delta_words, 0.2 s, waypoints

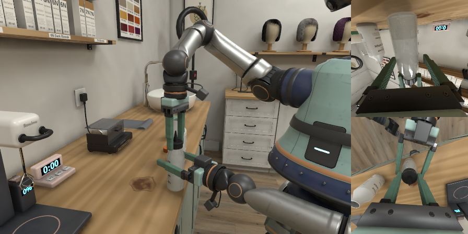R 2 250 610, 1 100 1, -58 1 -81, 41. L -10 302 616, -72 0 69, -69 0 -72, 76. Camera 411, 0 27 96, 100 -1 0

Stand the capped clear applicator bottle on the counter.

R left 4 up 6 away 4 tipaway 0 close 10 L right 30 near 30 tipaway 0
